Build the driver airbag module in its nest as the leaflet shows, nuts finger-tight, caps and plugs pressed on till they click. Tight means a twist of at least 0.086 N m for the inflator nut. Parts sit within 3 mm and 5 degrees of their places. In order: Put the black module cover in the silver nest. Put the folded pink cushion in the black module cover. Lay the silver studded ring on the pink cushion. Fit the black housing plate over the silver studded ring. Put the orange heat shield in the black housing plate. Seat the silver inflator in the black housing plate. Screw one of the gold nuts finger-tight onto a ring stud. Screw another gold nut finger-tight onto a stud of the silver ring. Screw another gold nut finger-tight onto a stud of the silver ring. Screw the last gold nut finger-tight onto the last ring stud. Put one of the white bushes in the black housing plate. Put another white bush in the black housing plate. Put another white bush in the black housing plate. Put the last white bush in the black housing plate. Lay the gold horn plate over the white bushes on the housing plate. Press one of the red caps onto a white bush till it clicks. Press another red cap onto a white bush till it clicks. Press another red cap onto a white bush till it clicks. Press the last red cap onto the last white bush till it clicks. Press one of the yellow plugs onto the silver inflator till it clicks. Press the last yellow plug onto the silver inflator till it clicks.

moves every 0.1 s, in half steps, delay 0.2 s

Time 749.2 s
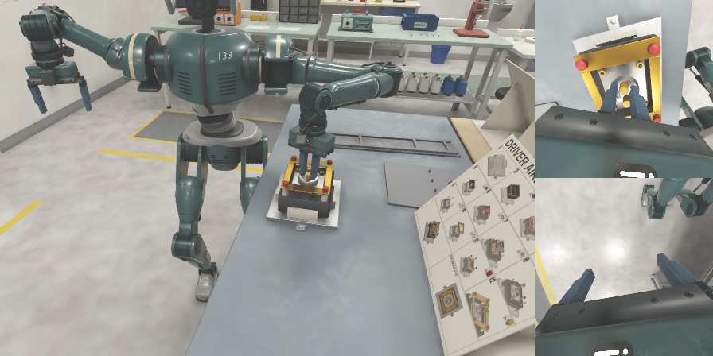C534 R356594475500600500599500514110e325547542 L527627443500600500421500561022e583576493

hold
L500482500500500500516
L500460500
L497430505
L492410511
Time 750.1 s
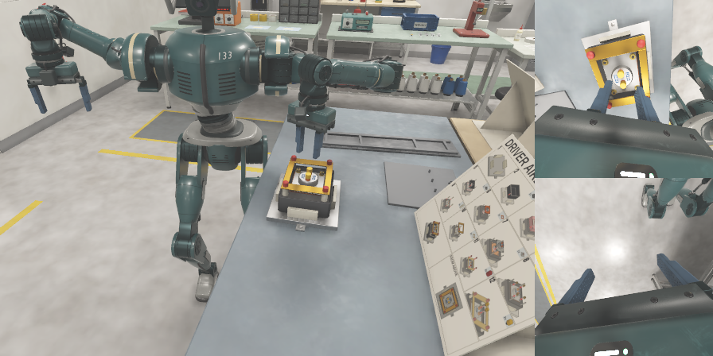C534 R356594475500600500599500514110e325547542 L525609445499600500421500561040e582572491

L495482507
hold
hold
hold
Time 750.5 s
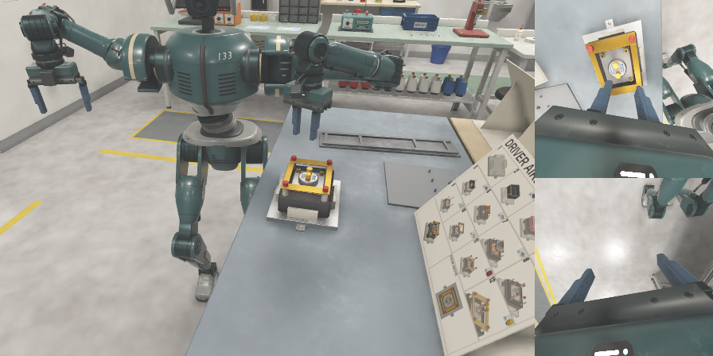C534 R356594475500600500599500514110e325548542 L523599448500600500421500561040e581569489

hold
hold
hold
hold
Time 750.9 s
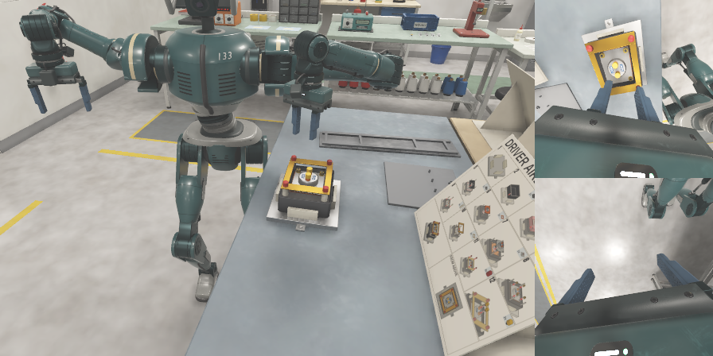C534 R356594475500600500599500514110e325548542 L523599448500600500421500561040e581569489

hold
hold
hold
hold
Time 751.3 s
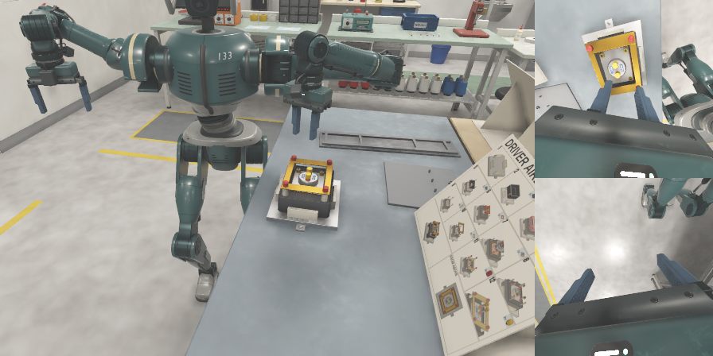C534 R356594475500600500599500514110e325548542 L523599448500600500421500561040e581569489

done
